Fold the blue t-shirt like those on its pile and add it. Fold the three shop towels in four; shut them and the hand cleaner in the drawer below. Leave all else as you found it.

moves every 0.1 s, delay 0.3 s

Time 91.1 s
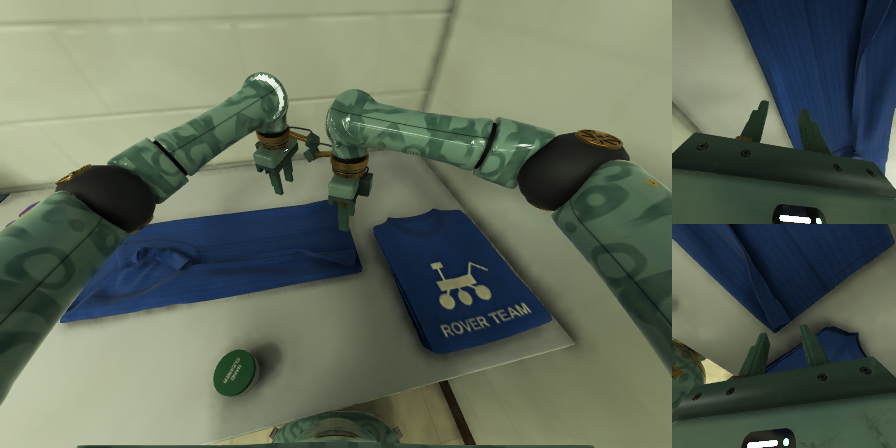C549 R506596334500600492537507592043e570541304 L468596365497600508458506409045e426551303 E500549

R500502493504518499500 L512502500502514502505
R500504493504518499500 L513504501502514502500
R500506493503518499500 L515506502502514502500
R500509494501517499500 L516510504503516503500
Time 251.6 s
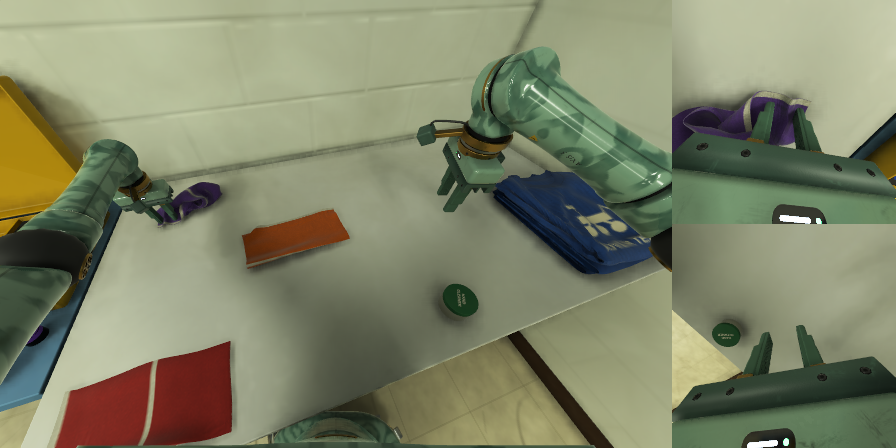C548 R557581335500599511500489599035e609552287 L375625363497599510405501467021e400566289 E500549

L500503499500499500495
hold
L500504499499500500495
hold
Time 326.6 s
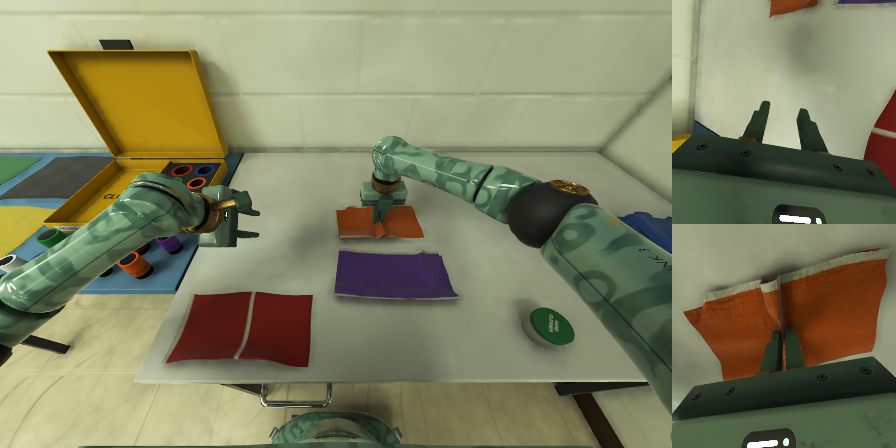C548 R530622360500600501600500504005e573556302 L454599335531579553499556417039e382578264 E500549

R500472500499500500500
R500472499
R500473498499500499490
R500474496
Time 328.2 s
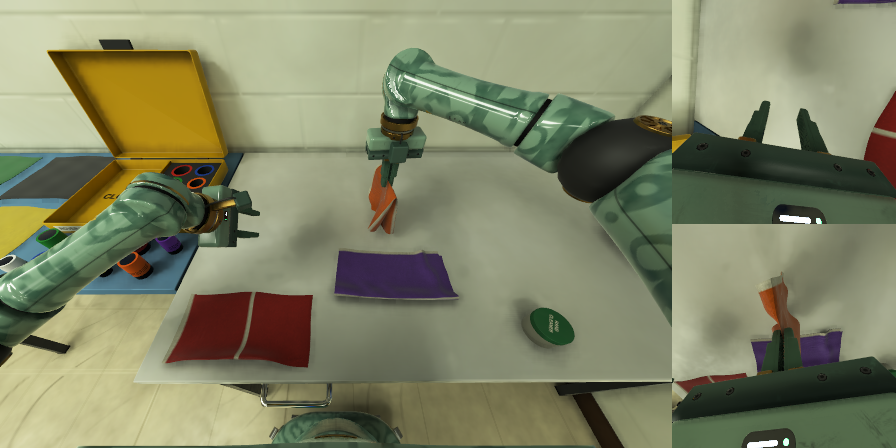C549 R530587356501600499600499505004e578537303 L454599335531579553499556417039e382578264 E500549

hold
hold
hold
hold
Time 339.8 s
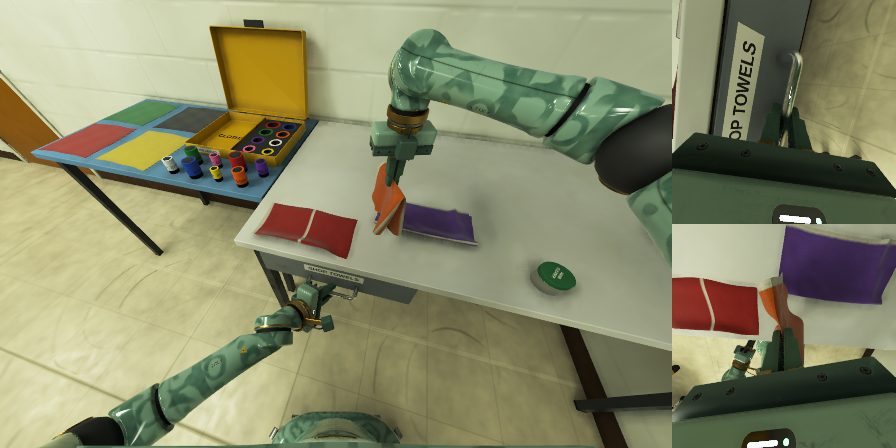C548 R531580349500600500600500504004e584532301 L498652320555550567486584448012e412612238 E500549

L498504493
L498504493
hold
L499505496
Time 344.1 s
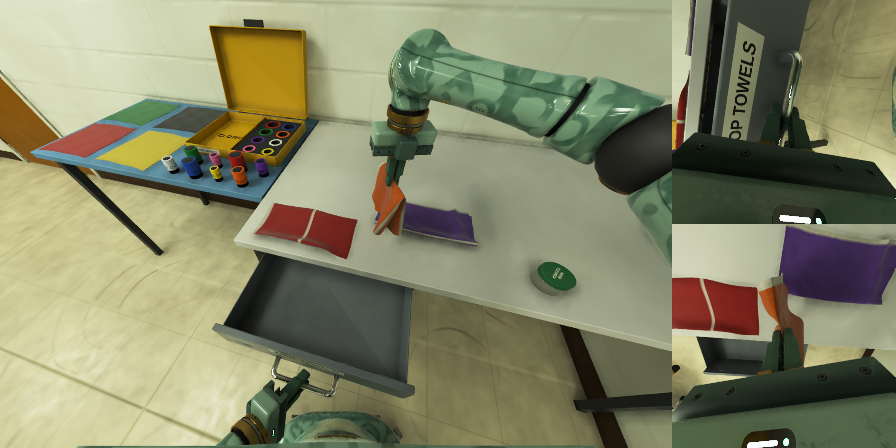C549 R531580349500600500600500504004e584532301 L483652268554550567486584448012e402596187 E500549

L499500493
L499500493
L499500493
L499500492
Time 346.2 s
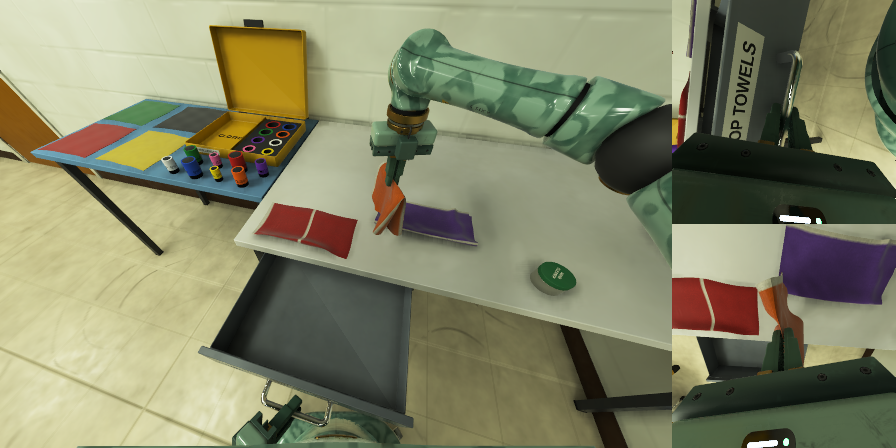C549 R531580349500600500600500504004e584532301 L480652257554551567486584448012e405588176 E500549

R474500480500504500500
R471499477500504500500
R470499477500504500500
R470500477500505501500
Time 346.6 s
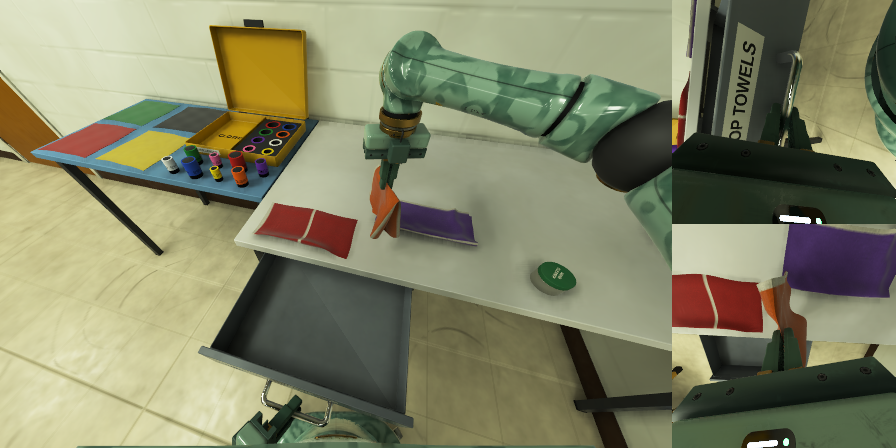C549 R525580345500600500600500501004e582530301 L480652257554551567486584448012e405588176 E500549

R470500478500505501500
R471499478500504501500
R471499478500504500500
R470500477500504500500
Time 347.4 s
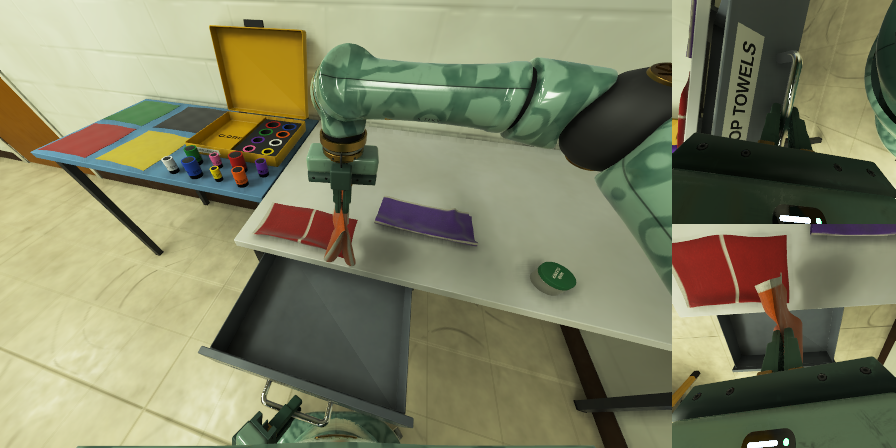C549 R500581326501600500599500488004e567524303 L480652257555551567486584448012e405588176 E500549

R467508485500504502500
R466511487500504502500
R467510488501503502500
R467510487501503503500
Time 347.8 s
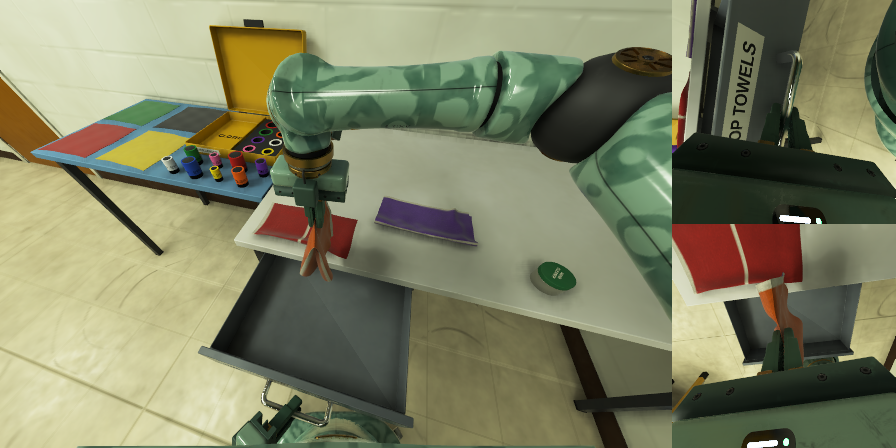C548 R487582318500600500598500481004e556525304 L480652257555551567486584448012e405588176 E500549

R467511487501504503500
R470513489501503503500
R472516492501503503500
R478524496501502504500
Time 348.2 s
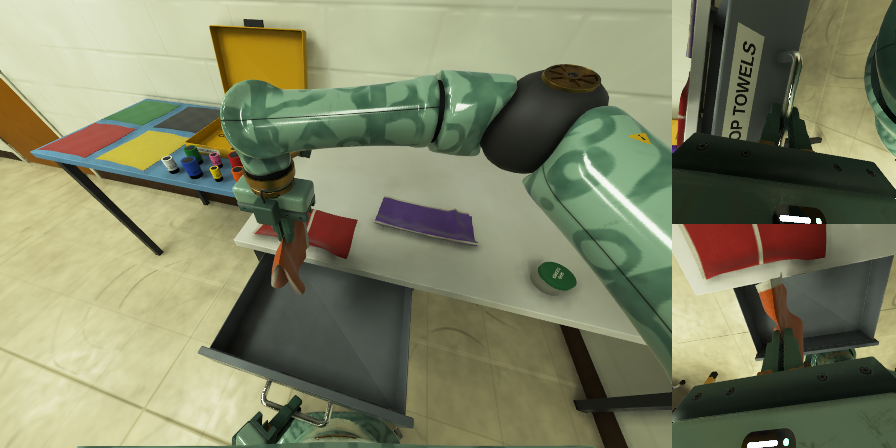C549 R473586313497600501597503476004e544527302 L480652257555551567486584448012e405588176 E500549

R483530500502501505500
R487534502502500505500
R487534503502500505500
R488534503501499505500
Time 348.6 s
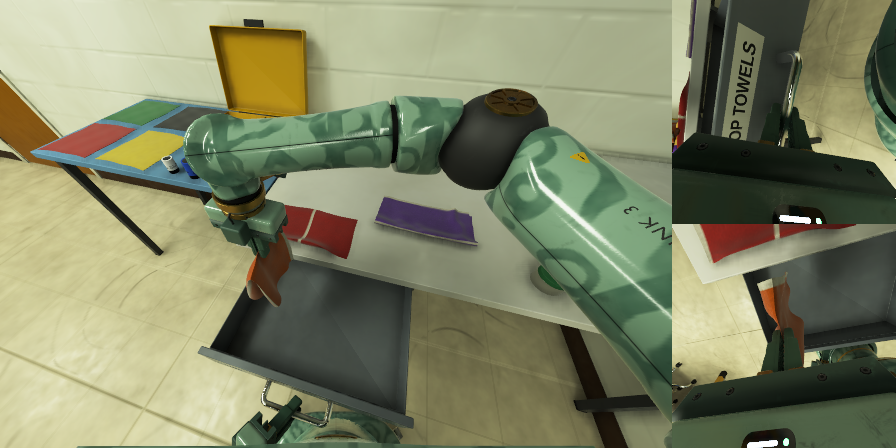C548 R462595310494600502596507473004e537534301 L480652257555551567486584448012e405588176 E500549

R490535503502499505500
R493536502502500505500
R496534501502500505500
R498529500501500504500
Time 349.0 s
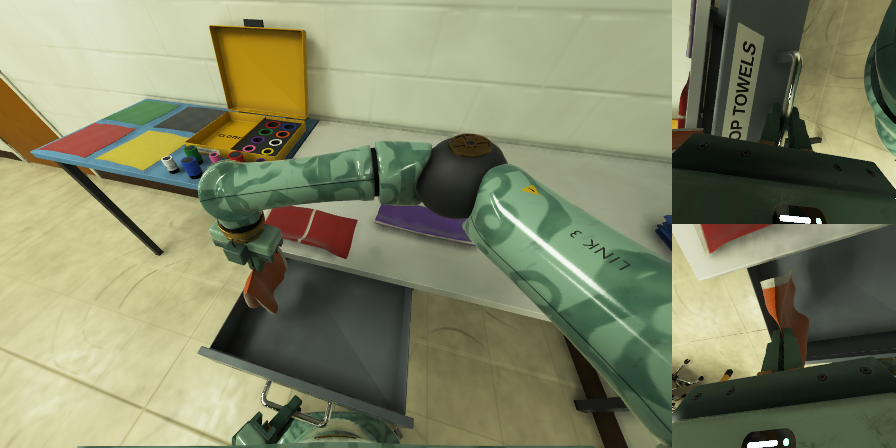C548 R457609311487599503595513473004e534545300 L480652257555551567486584448012e405588176 E500549

R500521501501500503500
R500511501
hold
hold
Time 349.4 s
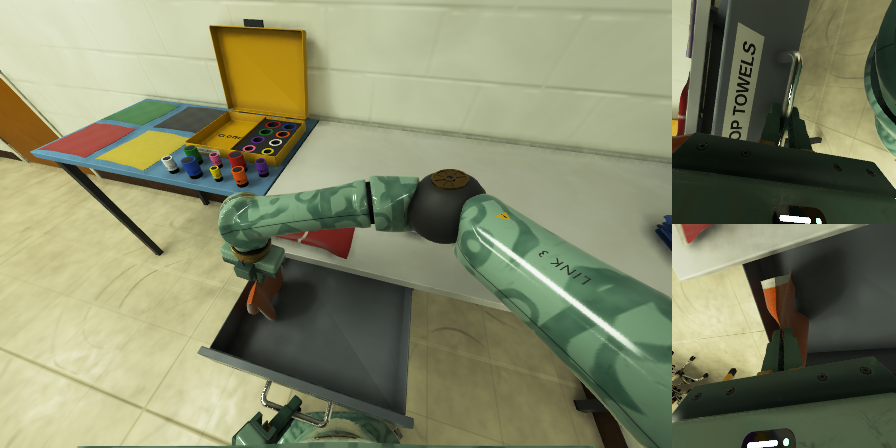C549 R455622312482598505595519473004e535553299 L480652257555551567486584448012e405588176 E500549

hold
hold
hold
hold
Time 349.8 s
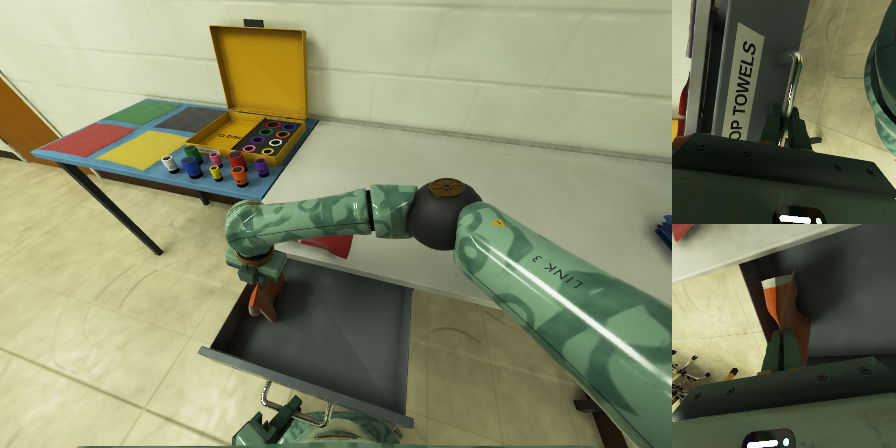C548 R455624312481598505594520473004e535554299 L480652257555551567486584448012e405588176 E500549

hold
hold
hold
hold
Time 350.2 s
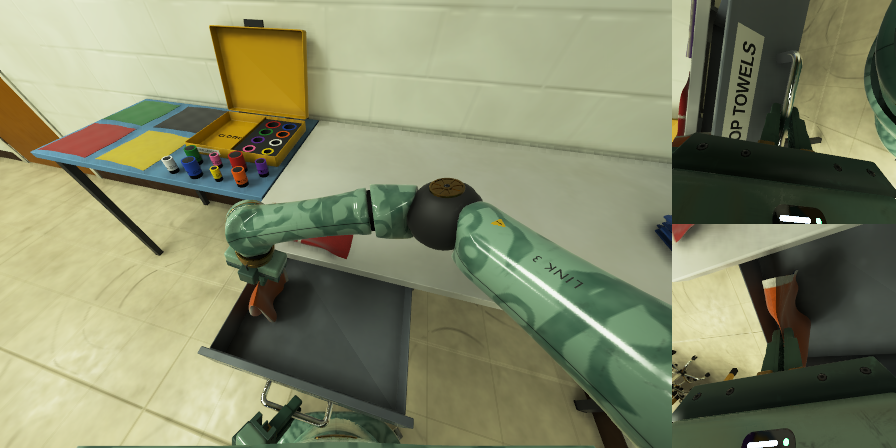C548 R455624312481598505594520473004e535554299 L480652257555551567486584448012e405588176 E500549

hold
hold
hold
hold
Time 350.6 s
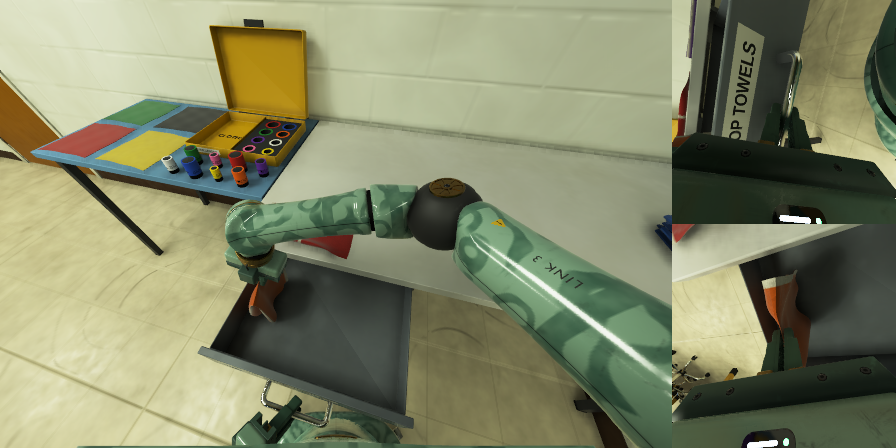C548 R455624312481598505594520473004e535554299 L480652257555551567486584448012e405588176 E500549

R503502499501500502500
R506505498501500503500
R509508497501501505500
R512509496502501507500
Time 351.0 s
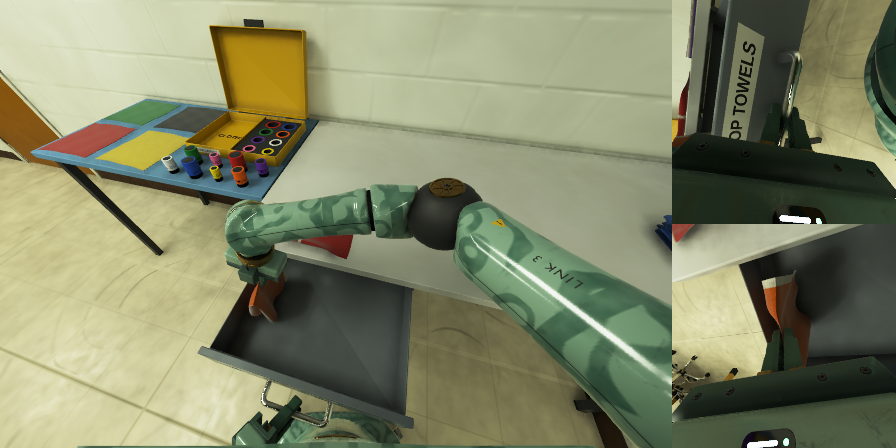C548 R455625312480598506594521474004e536554300 L480652257555551567486584448012e405588176 E500549

R514509496502500507500
R514508495501499506500
R514509495501500506500
R515509495501500506500
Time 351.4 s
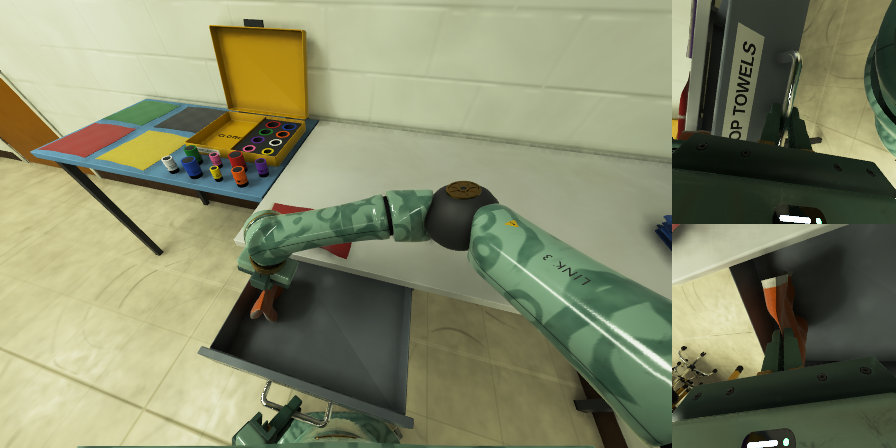C549 R460628311472596509592529473004e545557301 L480652257555550567486584448012e405588176 E500549

R515509496501500506500
R514510496502500505500
R513511496502500505500
R513512496501500505500
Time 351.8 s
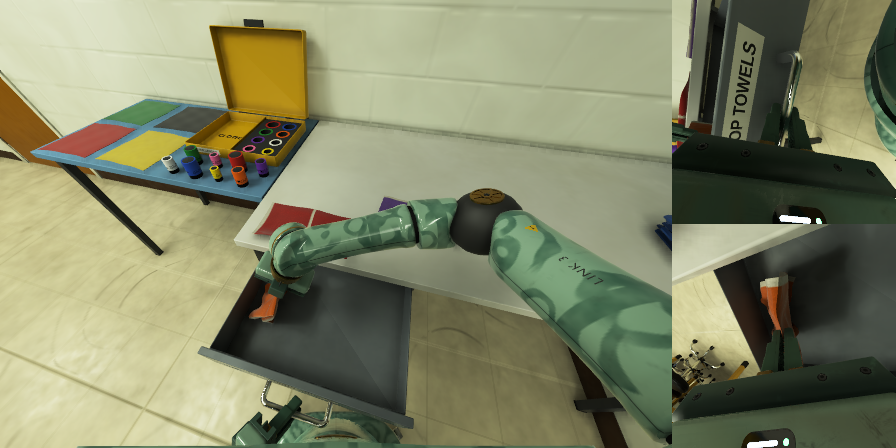C549 R466632309464593510589537474004e555561302 L480652257555550567486584448012e405588176 E500549

R513512497501500505500
R512511497501500505500
R510509498502500504500
R507507498501500503500
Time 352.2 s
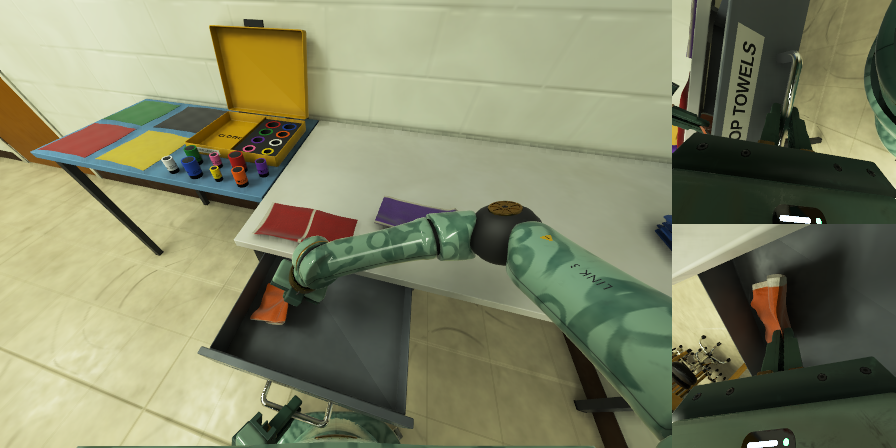C549 R471637308458590512587543475004e563567300 L480652257555550567486584448012e405588176 E500549

R504503499
R502501499500500501500
hold
hold
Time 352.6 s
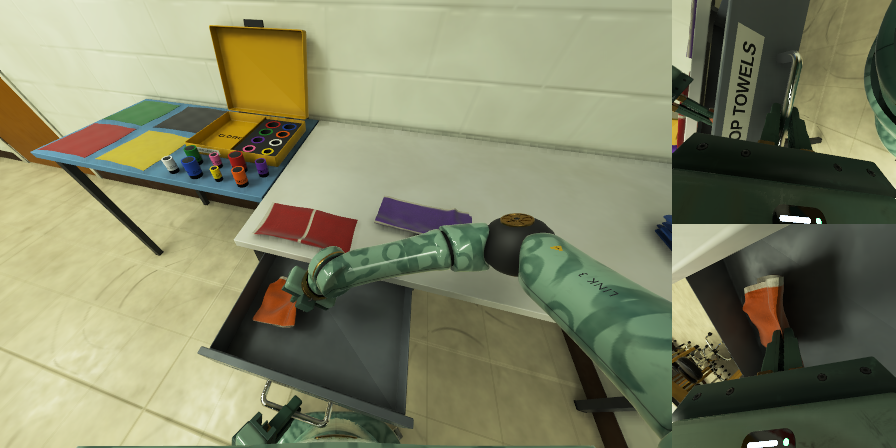C548 R474640307454588513585547476004e568570298 L480652257555550567486584448012e405588176 E500549

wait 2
R500500500
R501502500501500502500
R503503499
R504504499501500503500
R503504500501500503500
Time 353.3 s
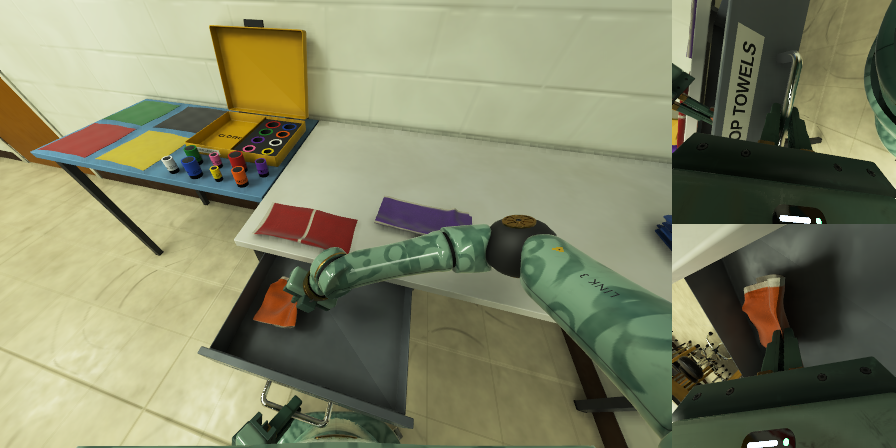C548 R474640307454588513584548476004e569571298 L480652257555550567486584448012e405588176 E500549

R503504500501500503500
R503504500
R503504499501500502500
R503504499501500503500
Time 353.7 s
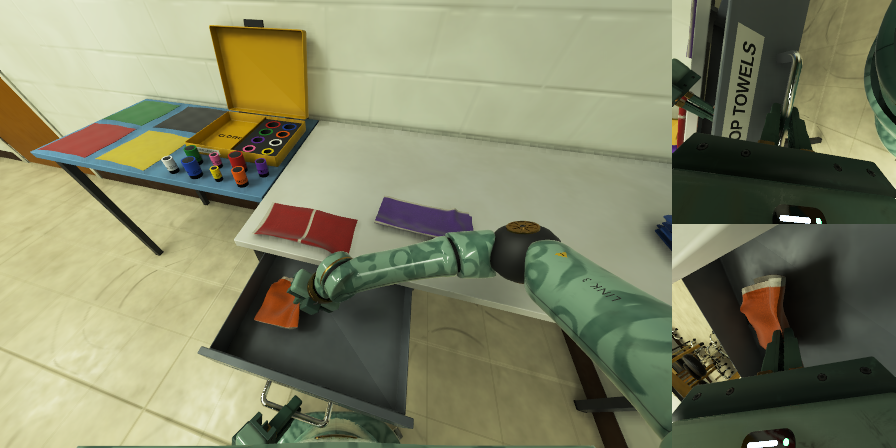C548 R476642307451586514582551476004e572573296 L480652257555550567486584448012e405588176 E500549

R503504499501500503500
R504504500500500503500
R503504500500500503500
R503504500501500502500
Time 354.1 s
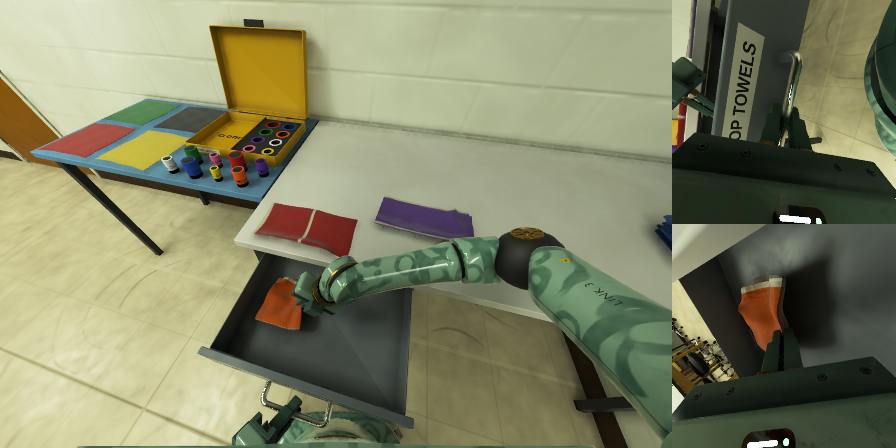C548 R477644307448584515581554477004e574575295 L480652257555551567486584448012e405588176 E500549

R503504500501500502500
R503504500501500502500
R503505499501500503500
R502505499
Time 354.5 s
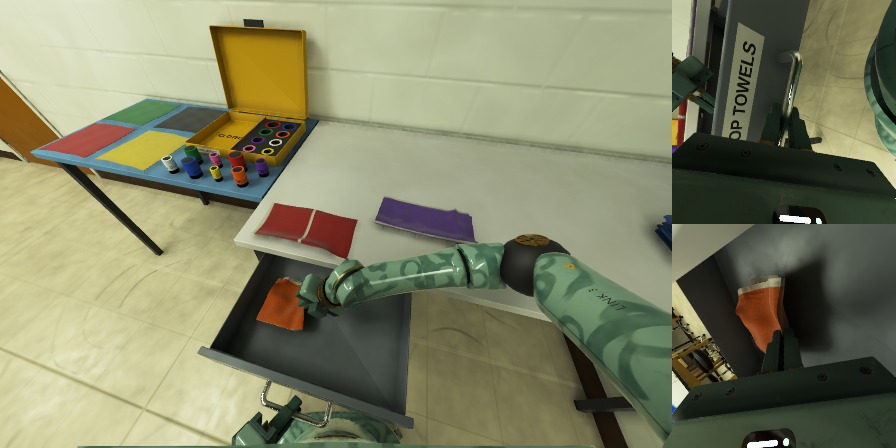C548 R478646307445582516579557478004e576577293 L480652257555551567486584448012e405588176 E500549

R502504500500500502500
R502504500500500502500
R502505499501500502500
R502505499501500502500
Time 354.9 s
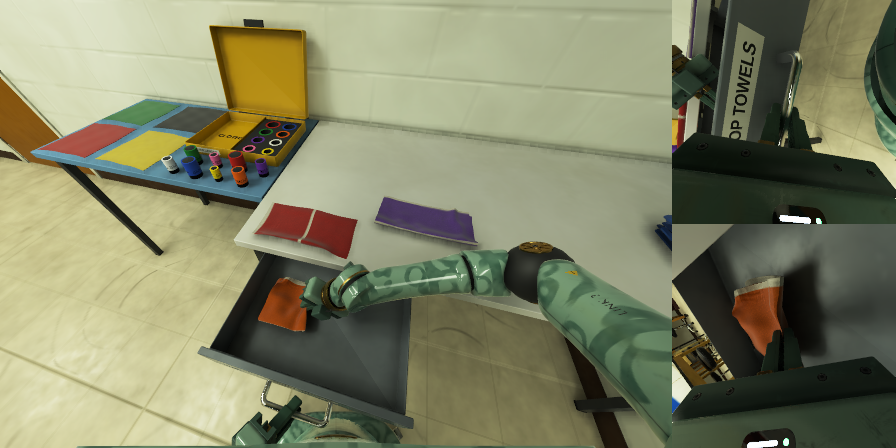C548 R479648307443580517577559478004e578579292 L480652257555550567486584448012e405588176 E500549

R502505500
R503505500500500502500
R502505500
R502505500501500502500
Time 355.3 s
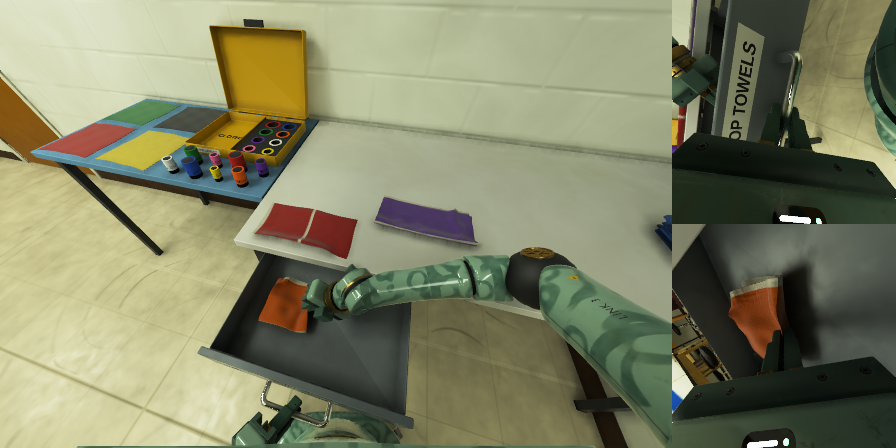C548 R480650307441579517576562479004e579581290 L480652257555550567486584448012e405588176 E500549

R502505499
R500499500 L500500500500500500500
R499498500
hold
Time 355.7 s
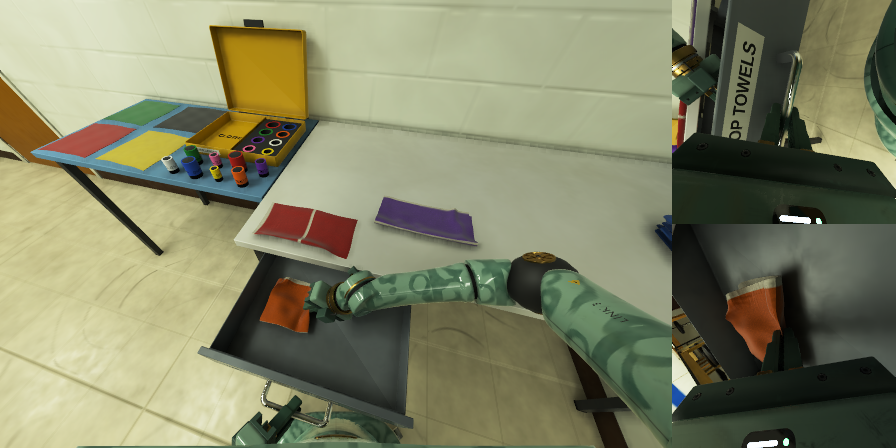C548 R481652307439577518574564479004e581583289 L480652257555550567486584448012e405588176 E500549

hold
R500500499
hold
hold
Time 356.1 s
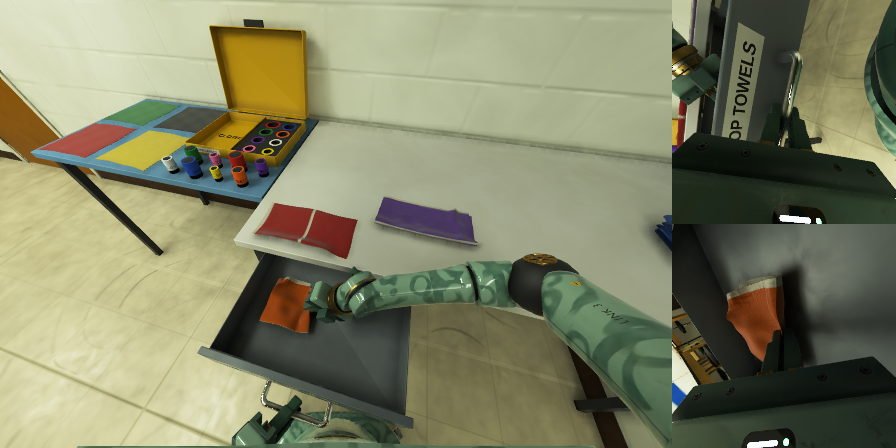C548 R480652307439577518574564479004e580582289 L480652257555550567486584448012e405588176 E500549

R498498500500500500510
R496497501500500500522
R495495501
R495495501
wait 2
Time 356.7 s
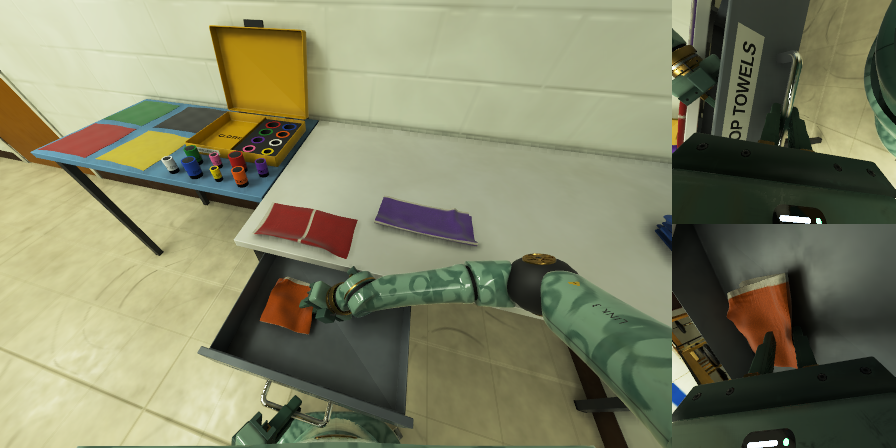C548 R479651307439577518574564479026e580582289 L480652257555550567486584448012e405588176 E500549

R500499500
hold
R501498500
R505492499
R511484497500500499503
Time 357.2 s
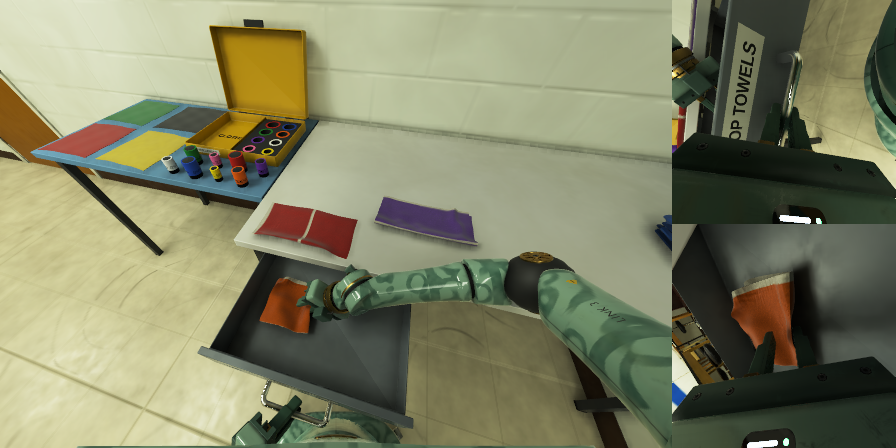C548 R478650308439577518574564479026e579582290 L480652257555550567486584448012e405588176 E500549

R519475495499500497500
R525470494498500495505
R529467494497500491500e519465511
R531467493496500488504e514459513
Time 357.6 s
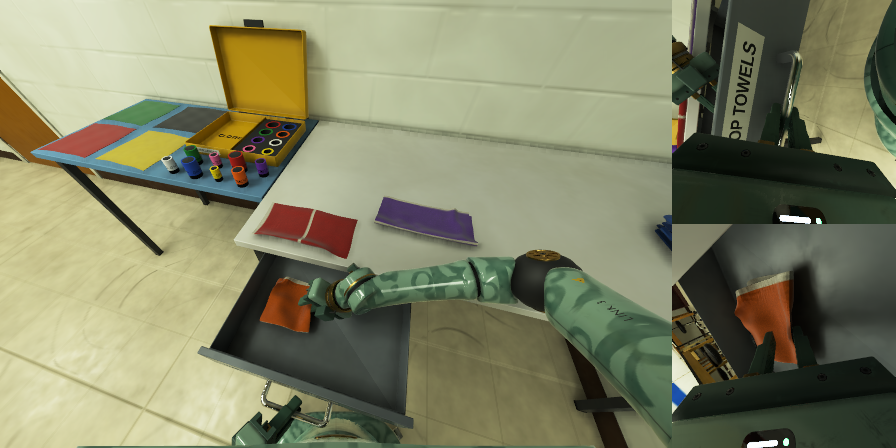C548 R482646307440578518575563479029e584578290 L480652257555550567486584448012e405588176 E500549

R532468493496500487500e512457512
R532468493496499486506
R533469498496499487500
R534471504496500488505
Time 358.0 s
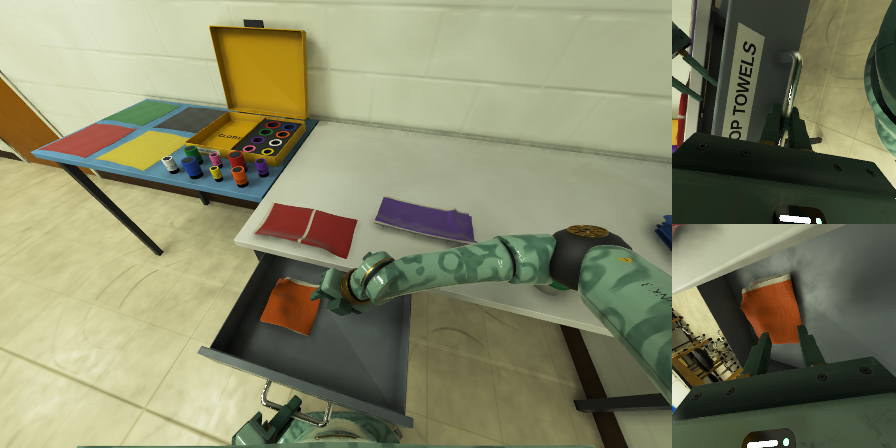C548 R494632304450585515582552476038e591563294 L480652257555550567486584448012e405588176 E500549

R536473510496500489500
R536474515496500489506
R536475517497500489500
R535475517497500490505
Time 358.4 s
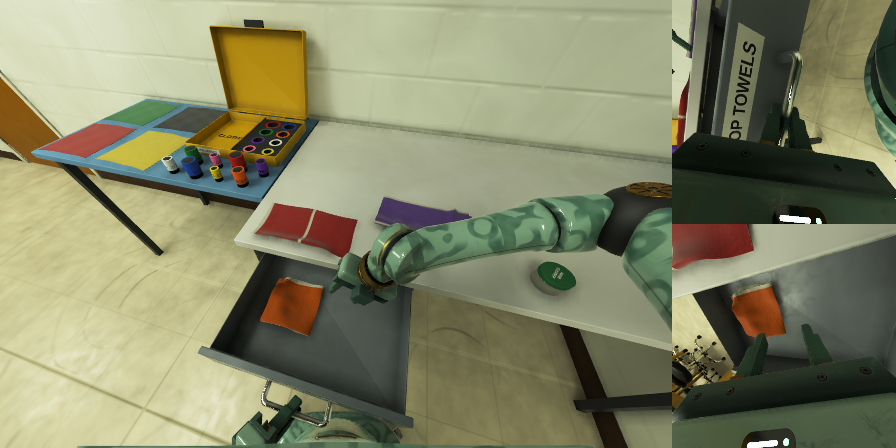C548 R507620304465593510590536475049e597547295 L480652257555550567486584448012e405588176 E500549

R536475517497500490500
R536477519497500490500
R534486525497501492500
R531495532498502494500
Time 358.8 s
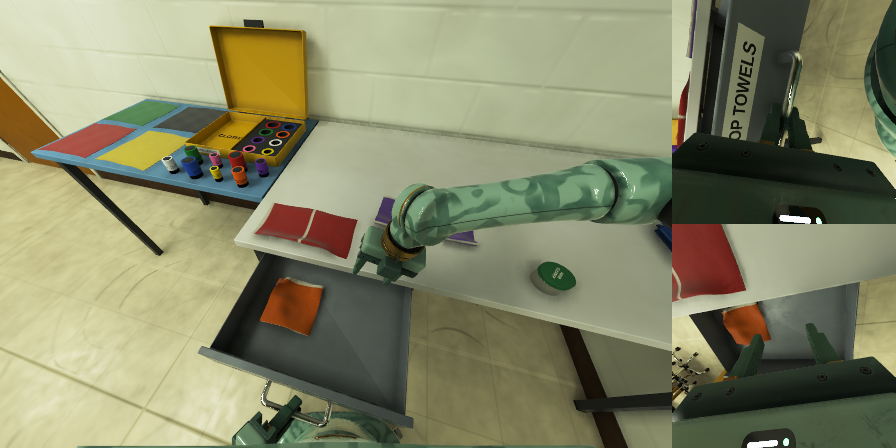C548 R522609311479597506594522474060e603536292 L480652257555550567486584448012e405588176 E500549

R530500535498502495500
R530499535499501495500
R531499535499501495500
R530500535499502495500
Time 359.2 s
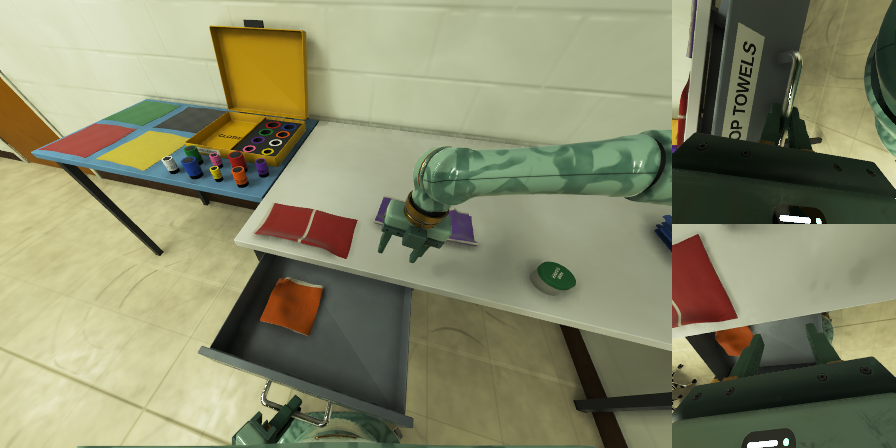C548 R536604321489599503595512472060e605532290 L480652257555550567486584448012e405588176 E500549

R530500535499502495500
R530501535499501495500
R528504534499501496500
R525509534500501497500
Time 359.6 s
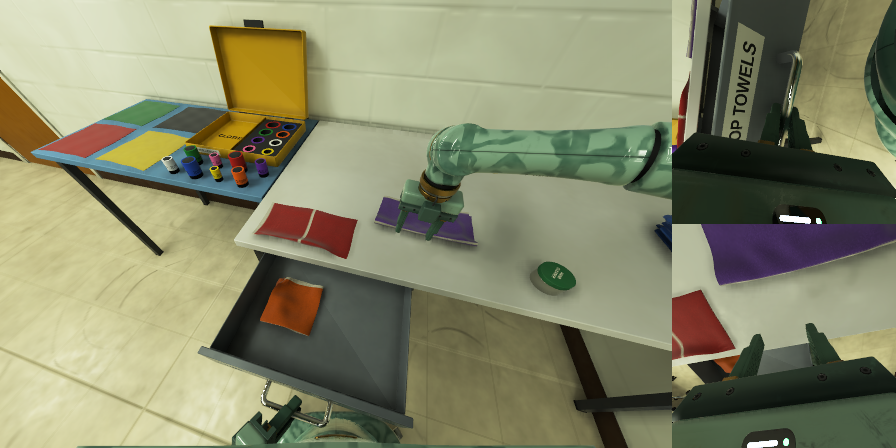C548 R548604336495600501595505469060e605533291 L480652257555550567486584448012e405588176 E500549

R522515534
R518521532
R514519526
R510515519
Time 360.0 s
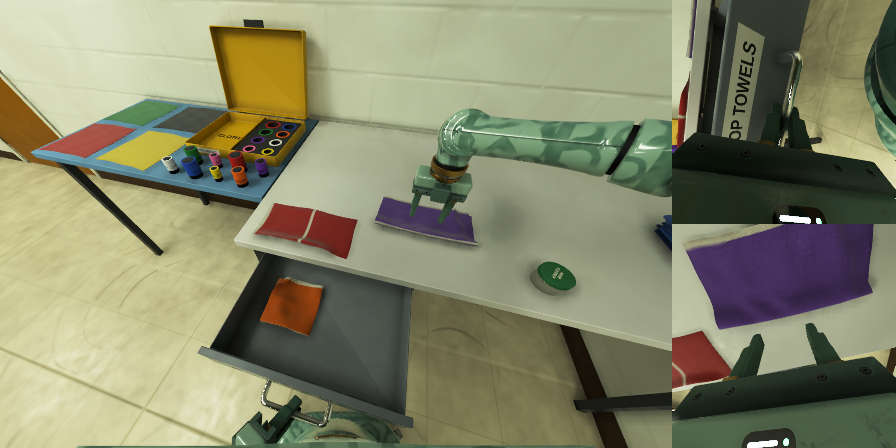C548 R560607350500600499595500468060e600537294 L480652257555550567486584448012e405588176 E500549

R505507511
hold
hold
hold
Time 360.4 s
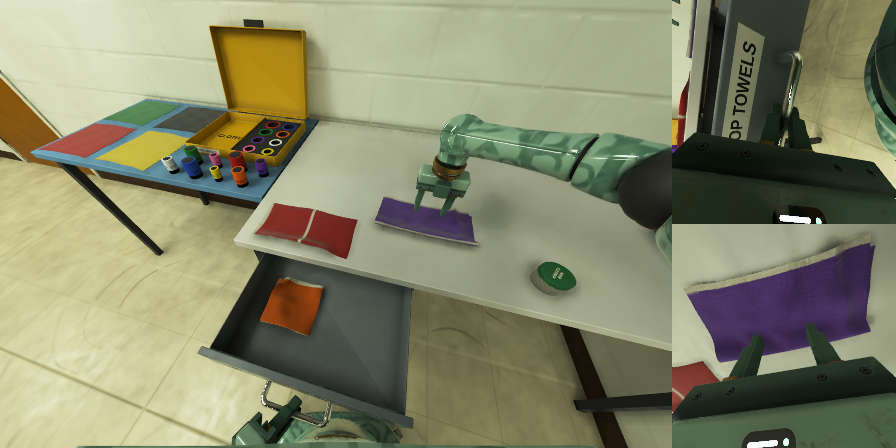C548 R565614360500600499595500468060e595542297 L480652257555550567486584448012e405588176 E500549

R500508501
R500516502
R499521502
R499518501
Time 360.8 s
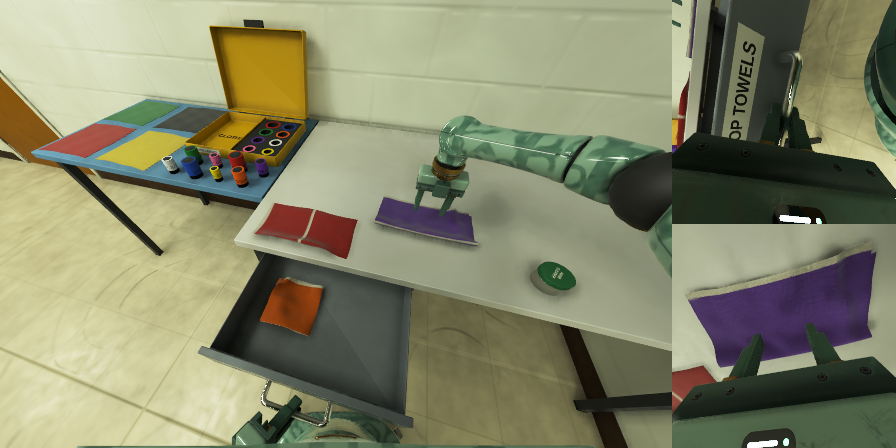C548 R565614361500600500595500468060e594543297 L480652257555550567486584448012e405588176 E500549

R500512500
R500503500501501500500
R500500500
hold
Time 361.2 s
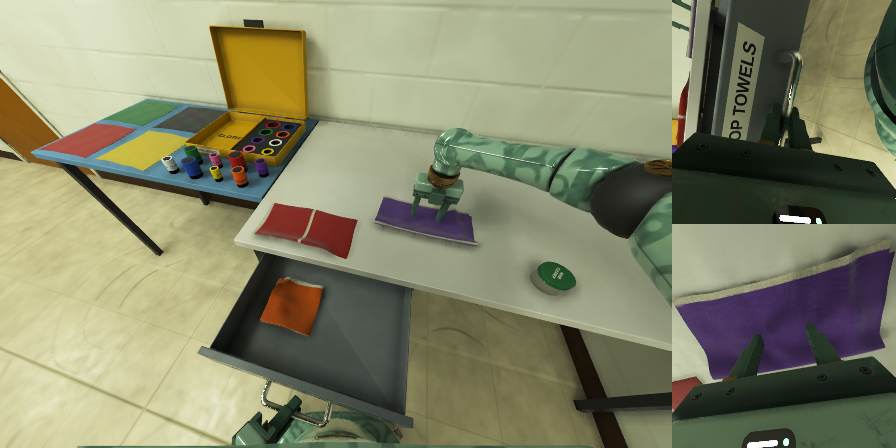C548 R565622362500600500595500468060e592547298 L480652257555550567486584448012e405588176 E500549

hold
hold
R500501500
R500502500
R500503500
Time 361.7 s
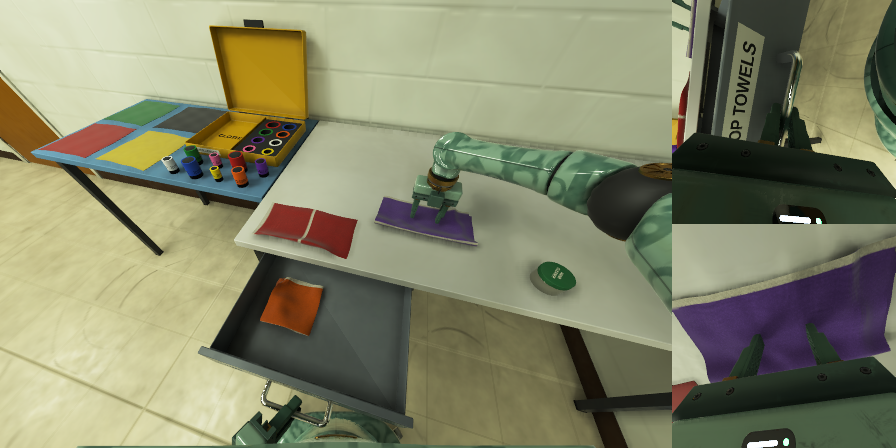C548 R565623362500600500595500467060e592547298 L480652257555550567486584448012e405588176 E500549

R500503500
R500503499500499500500
R500503499
R500503500
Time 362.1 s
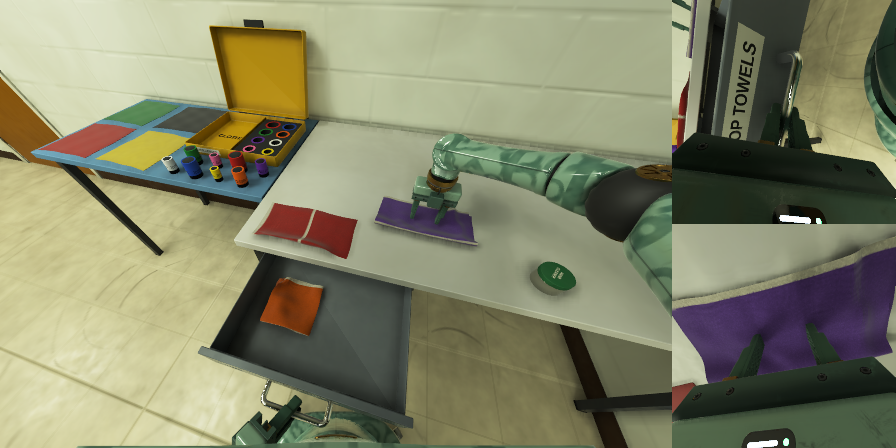C548 R565624362500600500595500467060e592548298 L480652257555550567486584448012e405588176 E500549

R500503500
R500500499
hold
R500500500
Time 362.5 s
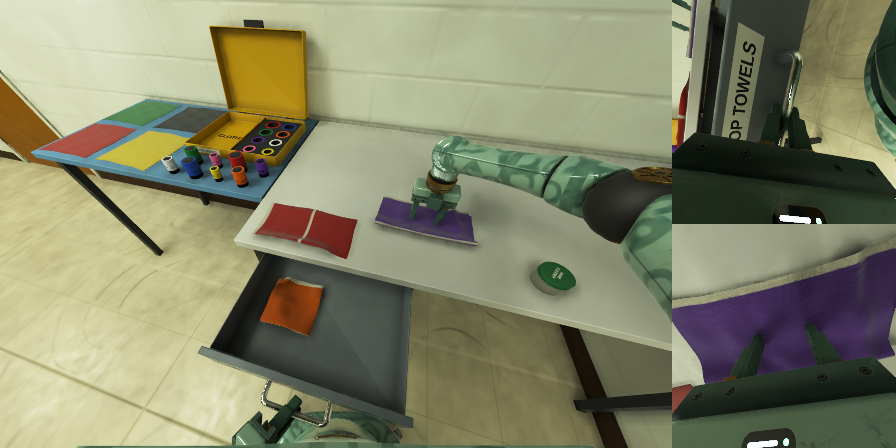C548 R565625362500600501595500468060e592549298 L480652257555550567486584448012e405588176 E500549

hold
hold
hold
hold
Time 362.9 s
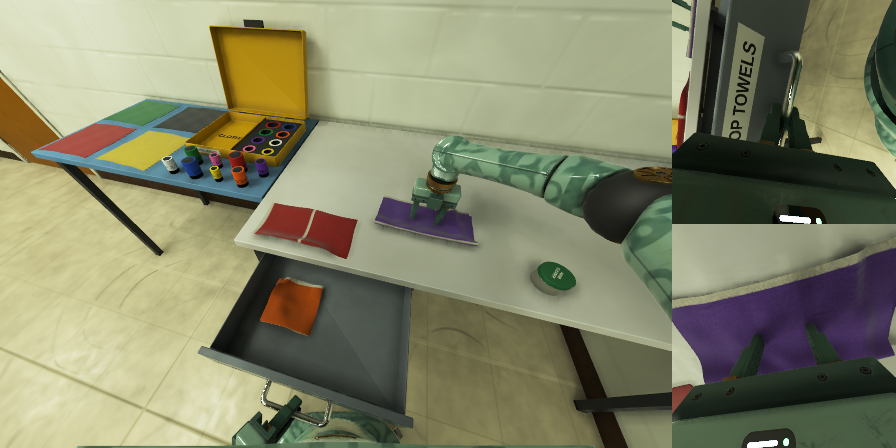C548 R565625362500600500595500468060e592549298 L480652257555550567486584448012e405588176 E500549

R500501500
R500502500
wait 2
R500503500
R500503499500500499490
R500503499500500499490
hold
R501503500499500500503
R500503500499500500493
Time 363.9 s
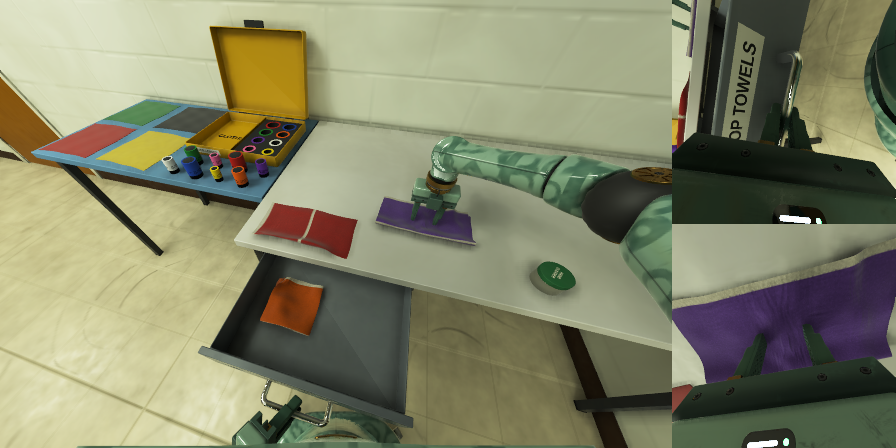C548 R565625362500600501595500468050e592549298 L480652257555550567486584448012e405588176 E500549

R500503499500500500490
hold
hold
R500503499499500499493
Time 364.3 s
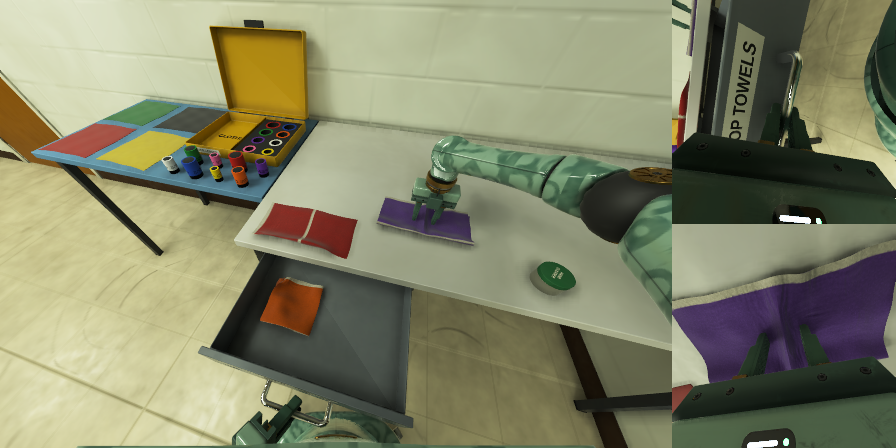C548 R565625362500600500595500468043e592549298 L480652257555550567486584448012e405588176 E500549

hold
R500503500500500500490
R501503499500500500490
R501503499500500500503
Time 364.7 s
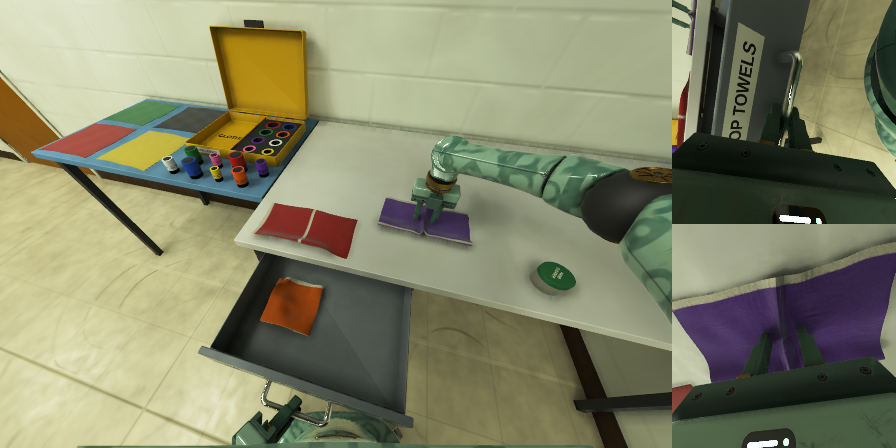C548 R565625362500600500595500468036e592549298 L480652257555550567486584448012e405588176 E500549

hold
R500503499500500500490
R500503499500500499490
hold
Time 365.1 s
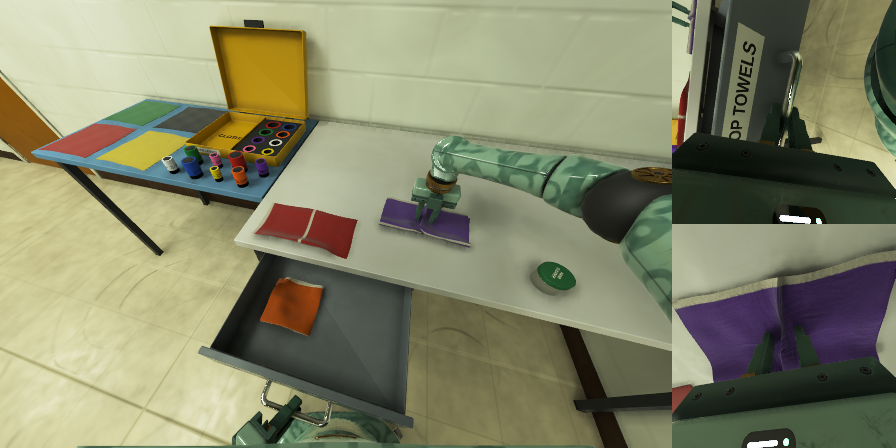C548 R565625362500600500595500468030e592549298 L480652257555550567486584448012e405588176 E500549

hold
R500503500499500500493
hold
hold
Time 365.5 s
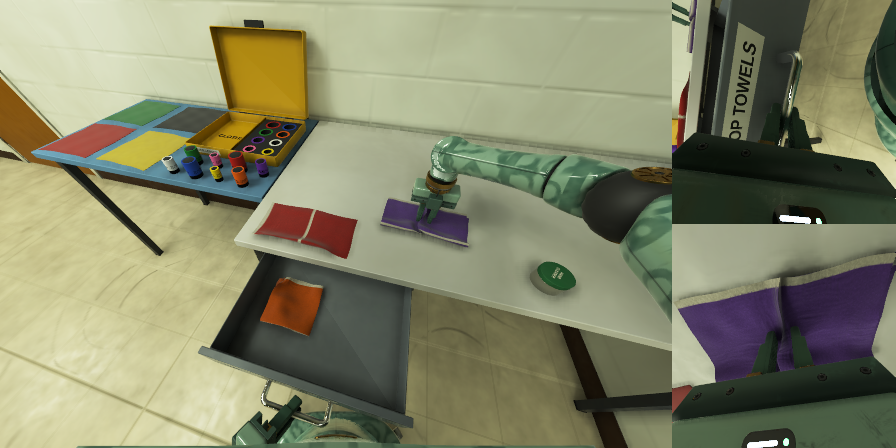C548 R565625362501600501595500468020e592549298 L480652257555550567486584448012e405588176 E500549

R500503499
R500503499500500500493
hold
hold
